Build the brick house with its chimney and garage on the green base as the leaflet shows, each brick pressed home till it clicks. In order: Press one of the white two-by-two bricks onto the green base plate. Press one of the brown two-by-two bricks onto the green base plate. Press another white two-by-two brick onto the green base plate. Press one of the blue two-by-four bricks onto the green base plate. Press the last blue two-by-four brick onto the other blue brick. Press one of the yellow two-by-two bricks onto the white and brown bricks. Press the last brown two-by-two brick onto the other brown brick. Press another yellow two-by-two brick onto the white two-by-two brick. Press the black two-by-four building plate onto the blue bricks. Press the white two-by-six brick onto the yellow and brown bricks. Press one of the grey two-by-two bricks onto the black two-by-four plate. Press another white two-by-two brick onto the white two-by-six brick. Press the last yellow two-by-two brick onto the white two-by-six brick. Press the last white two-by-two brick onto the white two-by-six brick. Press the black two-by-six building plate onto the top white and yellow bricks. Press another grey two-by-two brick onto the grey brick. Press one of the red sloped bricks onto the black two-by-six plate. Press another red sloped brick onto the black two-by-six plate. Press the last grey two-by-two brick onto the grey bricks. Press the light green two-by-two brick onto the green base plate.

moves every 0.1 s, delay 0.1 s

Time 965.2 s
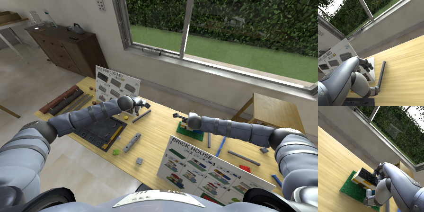C551 R544671344499600500539501592026t516518606i516575608m506544573r490541564l478540557e603596285 L462653360500600500489500401054t515488624i524419626m506419625r490460566l479461560e391594291 E500552

R500509499r500499501
R499510499r500499501
R499513497l501499501
R499516496
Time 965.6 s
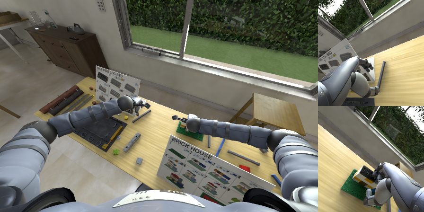C551 R544673344500600501539499592026t516518606i517574606m506543574r490540566l478540559e602598285 L462653360500600500489501401054t515488624i524419626m506419625r490460566l479461560e391594292 E500552

R499520496i499501503
R499522495i499501504
R498520493i499501506
Ri499502507
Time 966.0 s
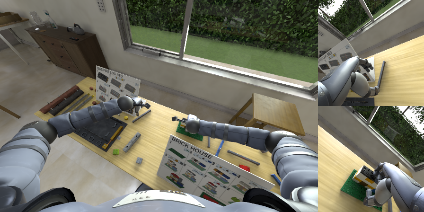C551 R544675345501600504540496592026t516518606i517575603m506543574r490540566l479539560e602600286 L462653361500600501489501401054t515488624i524419626m506419625r490460566l479461560e391595293 E500552

R498519493494499501500i499501508
Ri499501509
hold
Ri499501509
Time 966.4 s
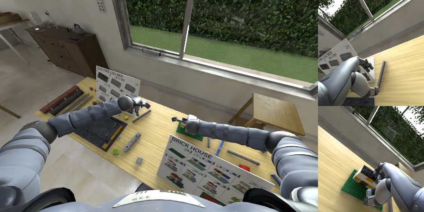C551 R544675345501600505540495592027t516518606i517576605m506543574r490540566l479539560e602600286 L462653361500600501489501401054t515488624i524419626m506419625r490460566l479461560e391595293 E500552

hold
R499522494i499500508
R498523493
R498523491i499501508
hold
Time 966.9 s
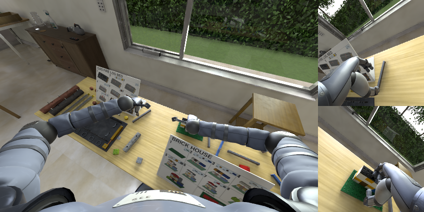C551 R544674345501600506540494592026t516518606i516575606m506543574r490540566l479539560e602600286 L462652361500600501489501401054t515488624i524419626m506419625r490460566l479461560e391595293 E500552

R498523491
hold
Ri499500508
hold
R498521492
R500507496e501496503
R502494500e504490505
